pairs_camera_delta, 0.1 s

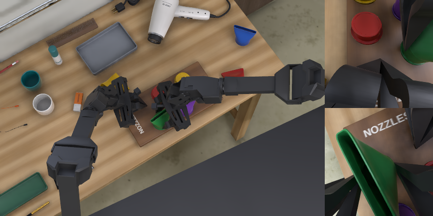R 1 34 1642, -32 44 84, -39 -87 31, 48. L -60 -6 1667, 59 14 80, 20 93 -31, 0. Camera 1596, -3 -33 -94

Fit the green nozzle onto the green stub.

R: position x=+0 y=+0 z=+0 rotation rx=+0.2 ry=+0.3 rz=+0.8 grip=-10 | L: position x=+0 y=+0 z=+0 rotation rx=-0.1 ry=+0.0 rz=+0.1
